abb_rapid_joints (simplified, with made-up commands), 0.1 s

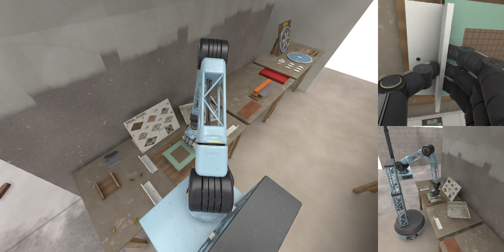R joints 46 56 6 118 18 15 -153, 463 -294 100, 1 21 -98, -4 98 21, 0, tips 0 -12 175, 30 10 177, 0 8 178, -30 7 178. Torso joints 785. Base. Head -43 50. Camera -3 152 1082, 47 -44 -77, -68 -73 0
MoveAbsJ [46.4,55.7,5.6,117.6,17.9,15.5,-152.8], v10, fine, tool0;
g_MoveTo 0.0;
Set_thumb [0.0,-12.5,175.1];
Set_index [30.3,9.7,177.3];
Set_middle [0.0,8.3,177.6];
Set_ring [-30.3,6.8,178.2];
Set_torso [785.1];
Set_base [0.0,0.0,0.0];
Set_head [-42.8,50.0];

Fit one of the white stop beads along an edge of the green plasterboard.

MoveAbsJ [47.9,56.6,7.1,117.2,14.6,15.2,-150.6], v60, fine, tool0;
Set_thumb [0.0,4.9,166.8];
Set_index [30.3,2.4,173.7];
Set_middle [0.0,0.2,174.3];
Set_ring [-30.3,-2.8,174.3];
Set_base [0.1,0.0,0.0];
